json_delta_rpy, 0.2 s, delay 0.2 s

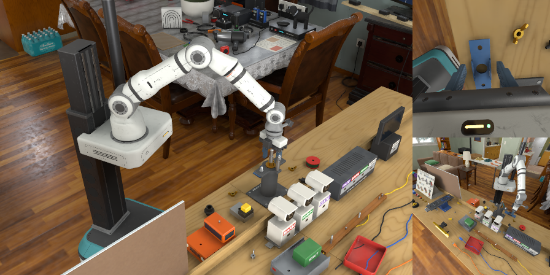R 657 155 45, 0 0 -100, 93 -37 0, 57. Base. Camera 1039 -1200 1127, -37 73 -57, 90 44 -1

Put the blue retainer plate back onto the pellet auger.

{"arm": {"position": {"x": 0.8, "y": 0.5, "z": -11.2}}}
